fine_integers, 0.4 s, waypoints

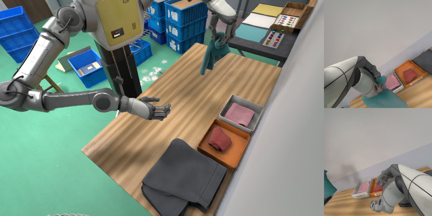R 583 -130 1067, -3 87 -49, 100 4 1, 49, tips 13 18 134, 25 83 135, 7 83 135, -11 84 132. L 614 151 1244, 0 0 -100, -97 -24 0, 5, tips 17 -42 133, 25 -62 135, 6 -65 136, -12 -60 132. Base. Camera 955 -396 1601, -51 36 -78, 64 76 -7
58319,-13048,106721,-15364,-16004,-9107,4873,1327,1822,13399,2476,8319,13542,688,8310,13547,-1150,8378,13171,61428,15090,124379,24741,-19344,72,537,1721,-4180,13300,2454,-6203,13463,611,-6472,13551,-1187,-5991,13171,0,0,0

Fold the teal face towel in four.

58343,-12856,106739,-15323,-15785,-9173,4909,1350,1862,13401,2473,8335,13542,685,8318,13544,-1145,8314,13174,61406,14419,124527,24728,-19343,99,0,1821,-5483,12801,2340,-5462,13182,596,-5814,13264,-1180,-5853,13115,-1,1,-1
